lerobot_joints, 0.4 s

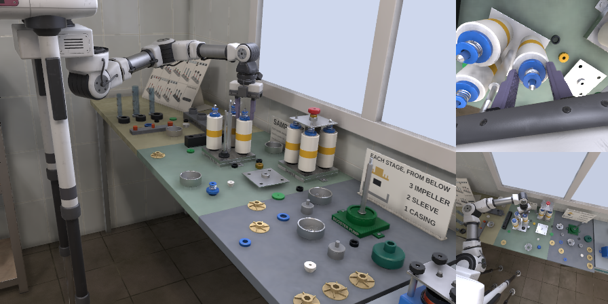R joints -30 100 85 96 79 93 74, 739 -170 170, 0 -1 -100, 64 -77 1, 43. Torso joints 664. Base. Camera -41 -1379 588, 47 80 -36, 87 -50 4
{"j1.pos": -30.3, "j2.pos": 100.2, "j3.pos": 84.7, "j4.pos": 95.9, "j5.pos": 79.3, "j6.pos": 93.4, "j7.pos": 73.6, "grip.pos": 39, "t1.pos": 663.9, "forward.pos": 0.0, "left.pos": 0.0, "turn_left.pos": 0.0}

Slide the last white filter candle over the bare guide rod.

{"j1.pos": -30.2, "j2.pos": 101.1, "j3.pos": 83.8, "j4.pos": 95.4, "j5.pos": 78.3, "j6.pos": 94.3, "j7.pos": 73.8, "grip.pos": 45, "t1.pos": 664.0, "forward.pos": 0.0, "left.pos": 0.0, "turn_left.pos": 0.0}
